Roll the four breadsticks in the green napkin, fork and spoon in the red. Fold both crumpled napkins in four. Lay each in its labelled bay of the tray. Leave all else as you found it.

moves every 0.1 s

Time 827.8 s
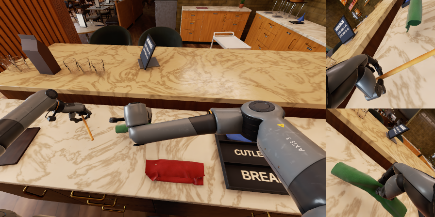C545 R475625347500600501505499600000t516537624i524551625m506552625r487555620e563566305 L386644367500600500430500428001t518467607i525443609m506455563r486458556e383577267 E506546

hold
hold
hold
hold
hold
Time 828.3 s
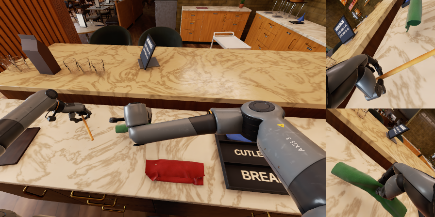C545 R475625347500600501505499600000t516537624i524551625m506552625r487555620e563566305 L386644367500600500430500428001t518467607i525443609m506455563r486458556e383577267 E506546

hold
hold
hold
hold
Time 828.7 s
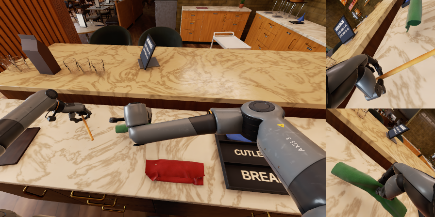C545 R475625347500600501505499600000t516537624i524551625m506552625r487555620e563566305 L386644367500600500430500428001t518467607i525443609m506455563r486458556e383577267 E506546

hold
hold
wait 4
Lt501496498
hold
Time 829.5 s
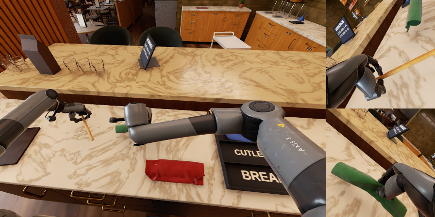C545 R475625347500600501505499600000t516537624i524551625m506552625r487555620e563566305 L386644367500600500430500428001t518467607i525443609m506455563r486458556e383577267 E506546

hold
hold
hold
hold
hold
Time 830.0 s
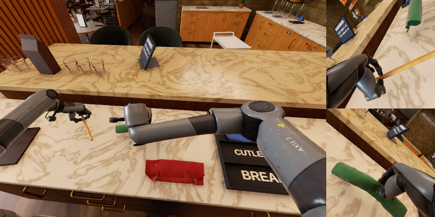C545 R475625347500600501505499600000t516537624i524551625m506552625r487555620e563566305 L386644367500600500430500428001t517467607i525444609m506455563r486458556e383577267 E506546

hold
hold
hold
hold
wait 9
